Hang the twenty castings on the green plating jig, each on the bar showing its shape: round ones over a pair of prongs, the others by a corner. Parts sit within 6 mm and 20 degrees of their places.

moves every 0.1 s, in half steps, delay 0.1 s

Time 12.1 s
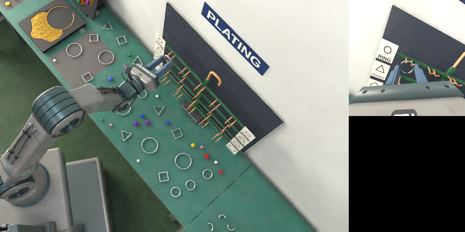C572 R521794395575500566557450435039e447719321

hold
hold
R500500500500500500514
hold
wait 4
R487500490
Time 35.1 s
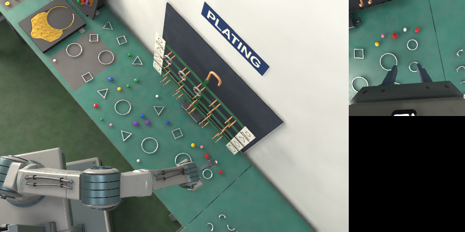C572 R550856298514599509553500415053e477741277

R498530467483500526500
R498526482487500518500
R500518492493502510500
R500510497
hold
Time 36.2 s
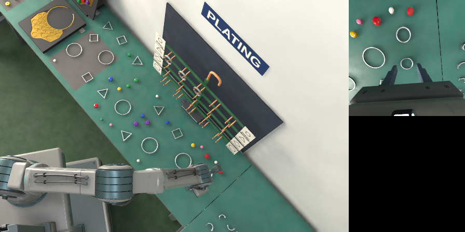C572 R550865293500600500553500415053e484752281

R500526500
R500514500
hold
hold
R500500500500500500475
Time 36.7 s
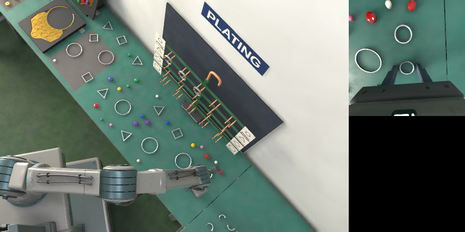C572 R550870293500600500553500415053e485754281

hold
hold
hold
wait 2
R500486500
R501472501501500499500
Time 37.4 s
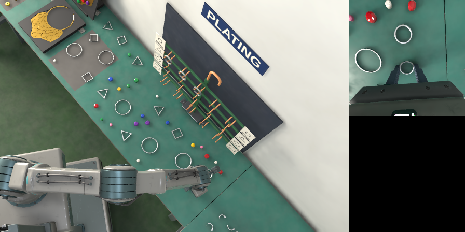C572 R550869293500600500553500415039e485754281

R500462511504502490500
R500462523508502480500
R502458535512500470500
R503456542514500466500
R502452549517502463500
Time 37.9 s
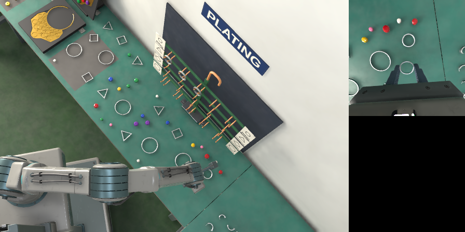C572 R550859300519598507552496415039e477741281

R502450555517502463500
R500446557517500463500
R499442561518500464500
R499436561519500463500
R498432559519500463500
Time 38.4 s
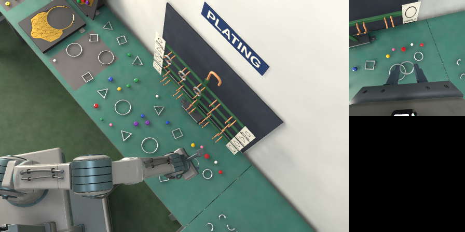C572 R551845315550584521550492413039e468729284

R498428557521498464500
R498426554522496466500
R496422550522496466500
R496420550524494467500
R498416545524492467500
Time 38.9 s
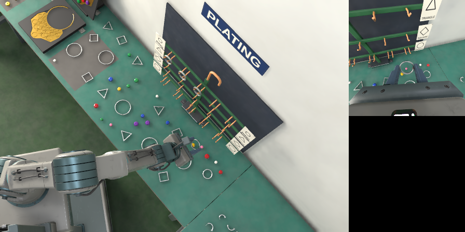C572 R550825329572559537550493414039e459722283

R498414540525492469500
R497414537527490470500
R500416534527488470500
R503420531525486471500
R505424530525486471500
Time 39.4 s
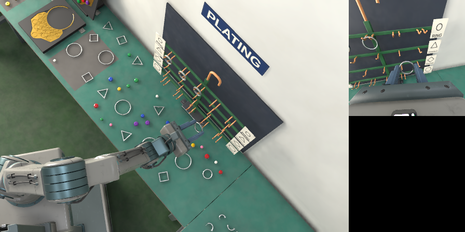C572 R550803338579528554557498418039e456719278

R507432527525486471500e515518470
R512444523524486476500
R514460520520486480500
R511474520514490486500
R510488513507494493500
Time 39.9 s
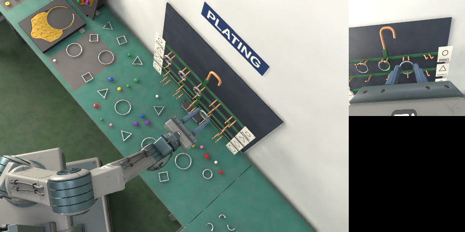C572 R553790344576502566566500424039e461725272

R507496507
hold
hold
hold
hold
R510500510
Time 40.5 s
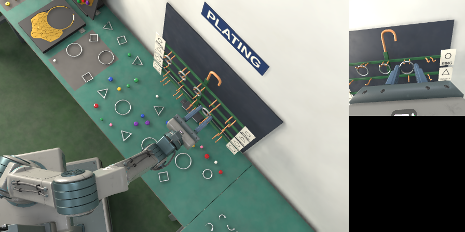C572 R554790345575500566566500425039e462726272

R523498520
R529502525501502499500
R526506522
R519514515
R511518511
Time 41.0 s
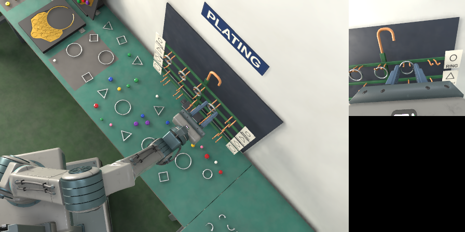C572 R560791350575499566566500425039e466729275

R506518506
R501512501
hold
hold
R500500500499500501514
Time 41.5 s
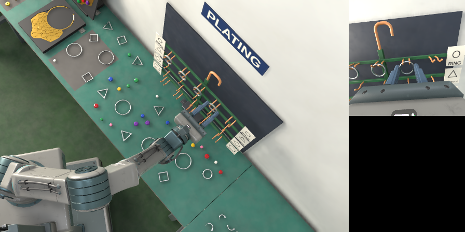C572 R560794351575499566566500425039e468731275

hold
hold
hold
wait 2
R487500490
R476502479
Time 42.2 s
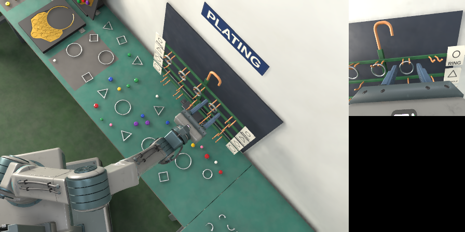C572 R560794351575500566566500425053e468731275

R473508471494502506500
R477518469489506514500e472474492
R481528468483508523500
R483538466480508526500
R490546465478510528500
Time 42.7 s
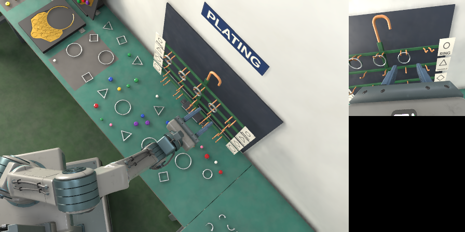C572 R554799342577517561562501422053e460724274

R497554466475510531500
R505558469475508531500
R512564470475506531500
R520570472475504531500
R524572470473504533500
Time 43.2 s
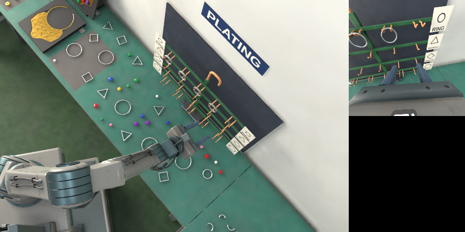C572 R555815334571550549557500418053e460723276

R527574467475504534500
R528574466476502533500
R527574462478500534500
R525572460478500534500
R524570456479500536500
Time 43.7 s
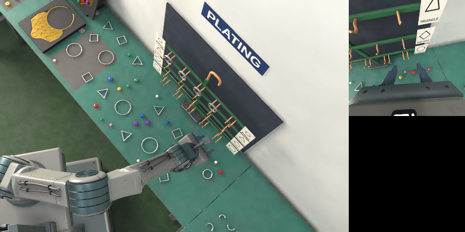C572 R562834324552578534555500417053e471735271

R521566459479500536500
R518564453479500536500
R515560456478500534500
R511556455476502533500
R508552458476502533500
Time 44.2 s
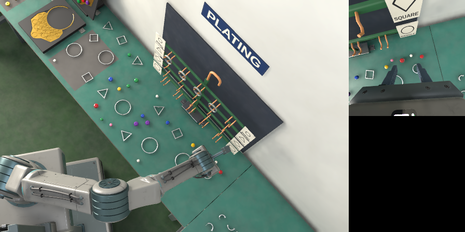C572 R567850313524595518555501416053e482753271

R505546460478502531500
R503542466478502528500
R501534476482502521500
R500526486487502516500
R500516492493500510500
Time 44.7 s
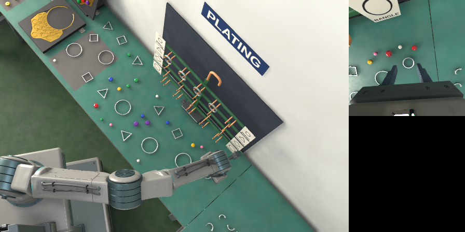C572 R568860305502600501553500415053e490767280

R500510497
hold
hold
hold
R500514500499502499500
R501530499
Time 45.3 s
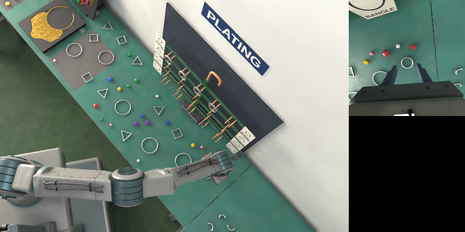C572 R568861305500600500553500415053e491770281

R500538500
R501534499
R500524500
R500514500
R500504500
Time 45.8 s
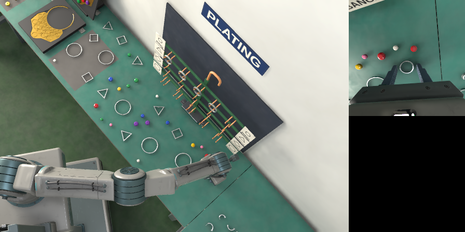C572 R568870305500600500553500415053e492774282

hold
R499500501500500500475
hold
R500500500
hold
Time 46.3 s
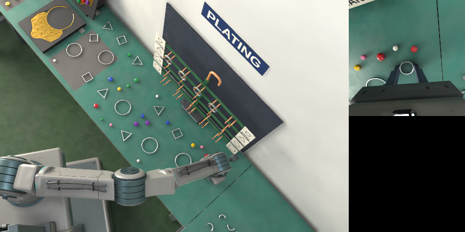C572 R568870305500600500553499415039e492774282

hold
hold
R500486500
R499472501501500499500
R500460506506500491500
R500458511511498483500
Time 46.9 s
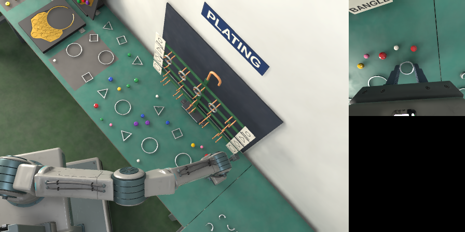C572 R568865305503600501553499415039e491770281

R500454517515498476500
R499452521520498472500
R497448525522500469500
R497444528524500467500e463438461
R496440530522500466500e462440468
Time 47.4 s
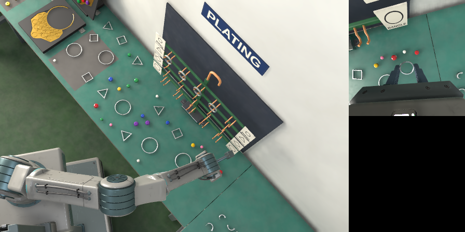C572 R568853311528594517554500416039e482752272

R497438531521500464500e462442476
R495436531520500466500
R493436530520500466500
R493434527521500464500
R492430526521500464500
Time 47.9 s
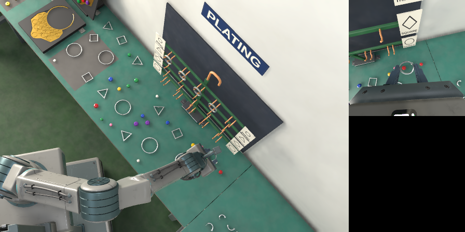C572 R566836319556576533553497415039e472737270

R492426523522498466500
R490424521522498466500
R492422517522498466500
R490420518522496466500
R493418516524494467500
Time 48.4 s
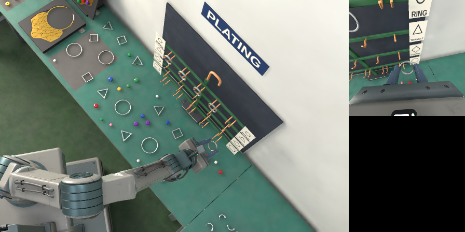C572 R564817324574548546554497416039e463727270

R494418511525492469500
R496418510525490469500
R497422511525488469500
R503430514525488471500
R510440515524488473500
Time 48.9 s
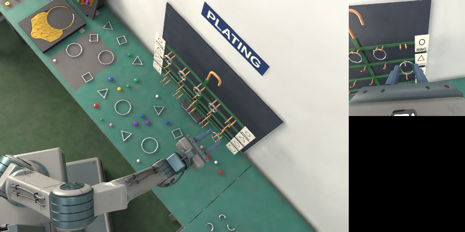C572 R563796327579515560561499420039e461727263

R513456515518488479500
R514472514514490486500e521530479
R511486511508494491500
R507496507
hold
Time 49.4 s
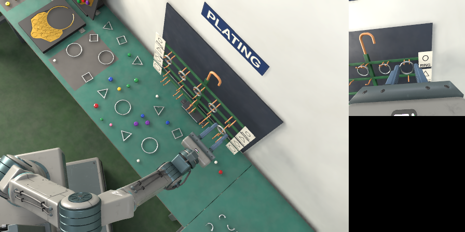C572 R566790331575499566566500425039e465733259

hold
R501500499
hold
R501500501
R511500508
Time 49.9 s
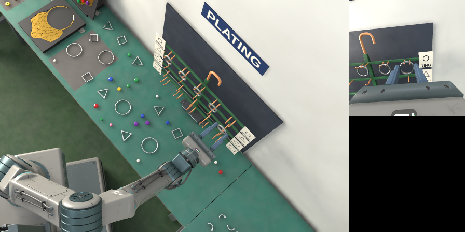C572 R567790331575499566566500425039e465733259

R521498518
R527502524499500501500
R524508524
R519514515
R511518511
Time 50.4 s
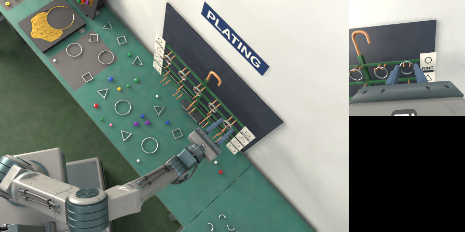C572 R572791336575500566566500425039e469737262

R506518506
R501512501
hold
hold
hold
R500500500500500500511
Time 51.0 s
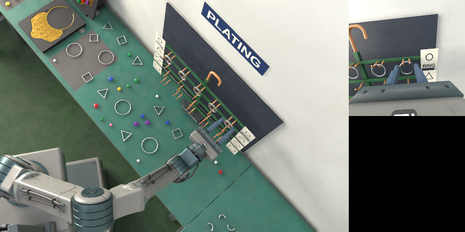C572 R573794336575500566566500425039e471739262

hold
hold
hold
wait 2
R487500490
R474502480
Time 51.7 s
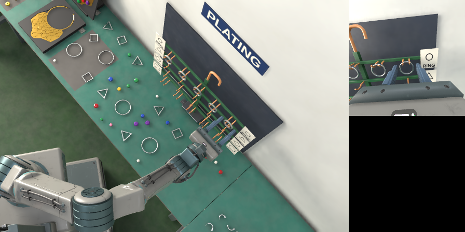C572 R572794336575500566566500425050e471738262

R459508479493502504500
R449516489485502510505
R438528503477502514500e459452516
R432538515473500516500e462452527
R428548528470500519500e465454541
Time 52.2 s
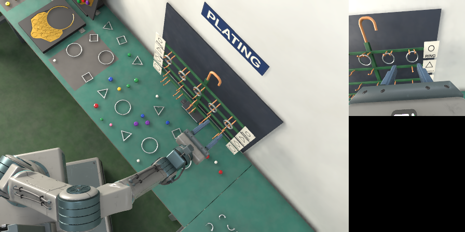C572 R559799334575516564565495424055e462728264

R425556539468498521500
R424566546468496524500
R427568552468496524500
R428574556469494526500
R431578561471492524500
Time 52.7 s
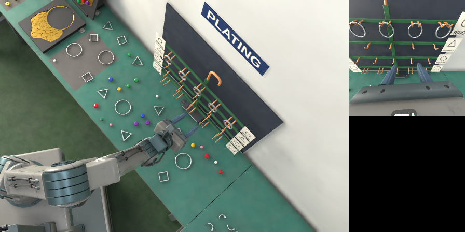C572 R539816347566548557569489429055e456720280

R437584561472492526500
R440586564471492527500
R445588564472490529500
R448588564473488530500
R455588560473490530500
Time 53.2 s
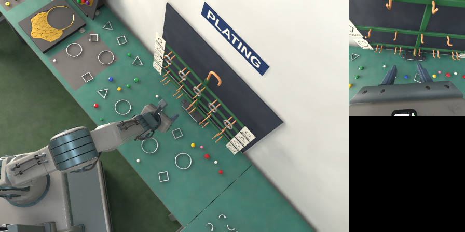C572 R524838363546575547578491438055e460723301

R461584557473490530500
R466576548475490529500
R473568538476490527500
R482554527480492523500
R489540517485494516500
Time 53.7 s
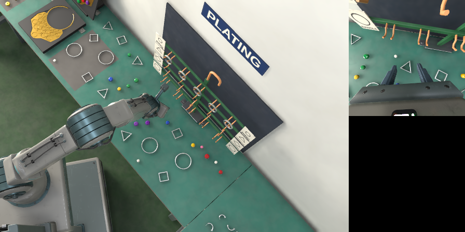C572 R517857375522592532584499446055e467734317

R494524506
R499512501497500503500
hold
hold
hold
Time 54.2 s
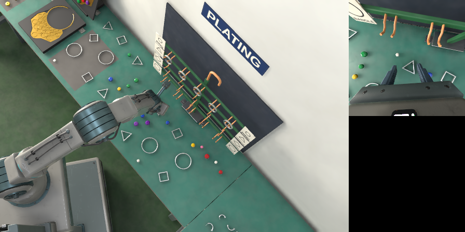C572 R516861376518594529585500447055e468737319

R501514499
R503528497
R503538497
R501534499501502499500
R501524499
R500514500
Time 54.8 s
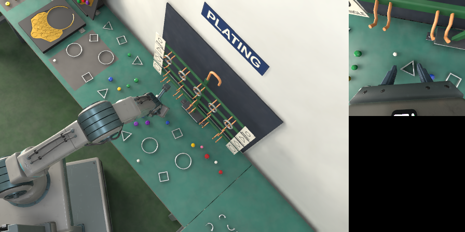C572 R516868375519594529584500446055e471742321

hold
hold
R499500499500500500475
hold
hold
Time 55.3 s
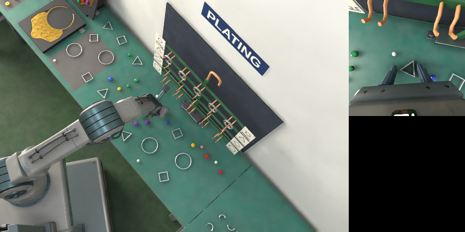C572 R516869375519594529584500446041e472742322

hold
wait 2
R500486500
R503472500501500499500
R511464491507502487500
R521464481514504474500
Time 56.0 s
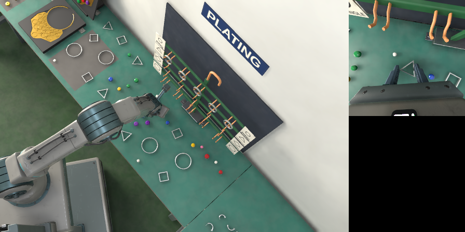C572 R517865375522593531584498446041e470739320

R528464471521504467500
R535466462521504464500
R542472452520506466500
R546474447520506466500
R549476439521504464500
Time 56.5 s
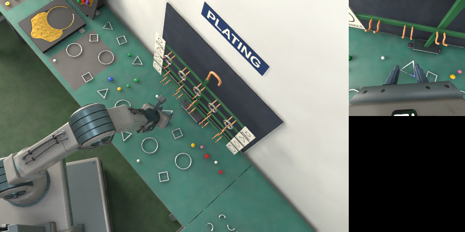C572 R527857364550575544579483441041e468734315

R550476435519502463500
R553472434518500464500
R556466437520500466500
R557460439520498466500e531522438
R556454440518494464500
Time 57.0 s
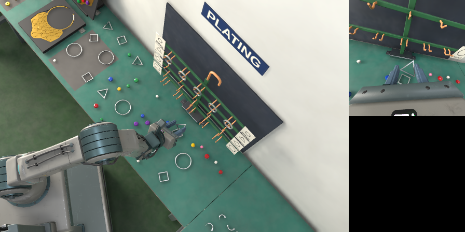C572 R541849347569548554571469436041e475738302

R555446444518492464500
R550440451520492466500
R548434457520490466500
R545430463520488466500
R539426469520488466500
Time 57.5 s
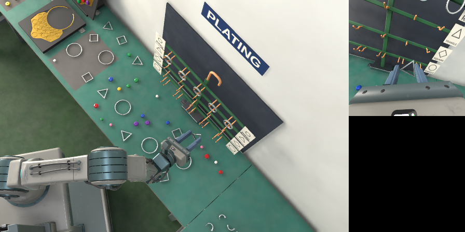C572 R554833335574515566565458436041e479743288

R534424474521488467500
R528426480521486467500
R524430484522486469500e511524466
R521438490520488472500
R517446497520490474500
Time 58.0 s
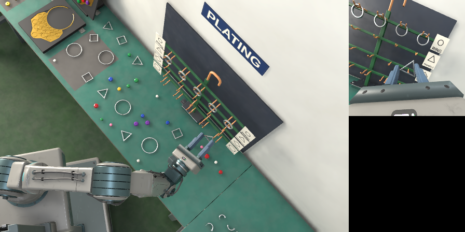C572 R561814330566483574560452436041e481748280

R516460504514492480500
R514476508511494486500
R510488507
R506498506
R503500503
